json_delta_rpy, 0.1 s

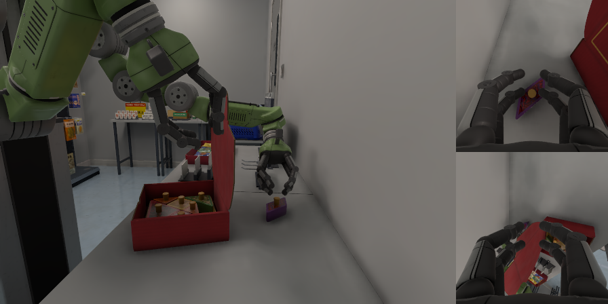R 540 -209 1029, 37 38 -85, -80 -33 -50, 24, tips 18 -20 146, 18 20 147, -18 20 147, -18 -20 146. L 665 60 843, 12 -75 -65, -99 -16 0, 24, tips 18 20 147, 18 -20 147, -18 -20 147, -18 20 147. Base. Camera 654 -579 1083, -19 96 -23, 98 20 1

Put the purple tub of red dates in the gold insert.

{"left": {"position": {"x": -0.2, "y": 0.5, "z": -6.7}, "grip": 0.20}}
